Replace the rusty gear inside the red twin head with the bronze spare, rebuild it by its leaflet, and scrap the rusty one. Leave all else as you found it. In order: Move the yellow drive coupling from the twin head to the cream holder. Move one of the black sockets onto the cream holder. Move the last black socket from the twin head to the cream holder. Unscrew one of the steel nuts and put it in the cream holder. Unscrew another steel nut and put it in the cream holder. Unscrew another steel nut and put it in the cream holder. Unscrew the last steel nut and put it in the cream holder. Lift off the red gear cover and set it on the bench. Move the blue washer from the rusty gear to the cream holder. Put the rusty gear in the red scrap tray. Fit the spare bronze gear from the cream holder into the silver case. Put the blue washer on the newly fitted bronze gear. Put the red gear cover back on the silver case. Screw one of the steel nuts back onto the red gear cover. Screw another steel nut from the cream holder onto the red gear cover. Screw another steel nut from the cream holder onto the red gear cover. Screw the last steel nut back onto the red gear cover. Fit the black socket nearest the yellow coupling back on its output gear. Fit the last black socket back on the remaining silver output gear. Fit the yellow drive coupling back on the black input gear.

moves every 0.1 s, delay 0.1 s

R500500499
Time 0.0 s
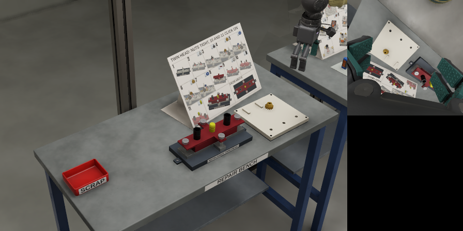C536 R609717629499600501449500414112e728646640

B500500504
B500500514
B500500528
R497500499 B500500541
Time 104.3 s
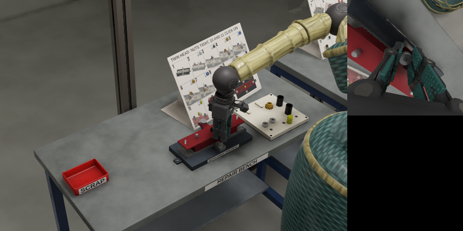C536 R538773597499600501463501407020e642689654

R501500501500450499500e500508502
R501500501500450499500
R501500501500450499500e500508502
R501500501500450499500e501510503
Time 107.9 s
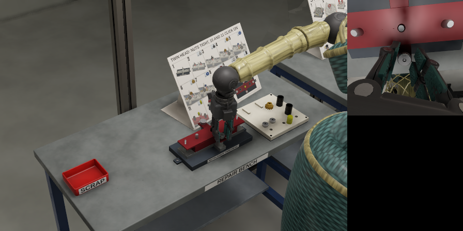C536 R539773597500600501599500517030e642700656

R500499499501550500500e499495499
R500500499501550500500
R499500500500550501500e500493498
R499499500500550501500e501495499
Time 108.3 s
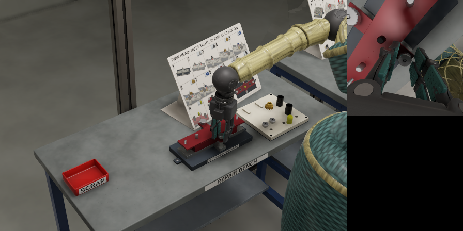C536 R538773597500600501583501444030e642696655

R500499500500550500500
R500500500500550500500e500492498
R500500499500550500500e500495498
R500499500500550500500e500494498
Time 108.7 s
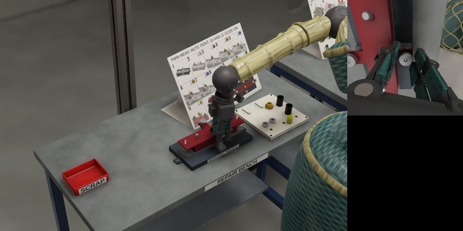C536 R538773597500600501521501402030e642693655

R500499500501550500500
R500500499501550500500e499491498
R499500499500550501500
R500500500500550501500e501493498
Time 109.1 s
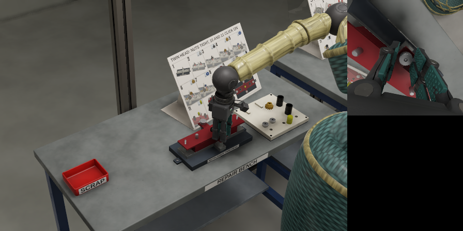C536 R538773597500600501448501415030e642689653

R500499500500550500500e500493498
R500500499500550500500
R499500499500537500500e498492497
R500499499500516500500
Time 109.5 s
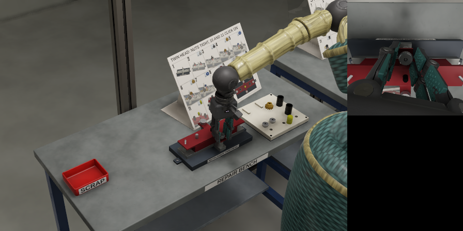C536 R538773597500600501404500472030e642685652

hold
hold
R500500499500500500469
hold
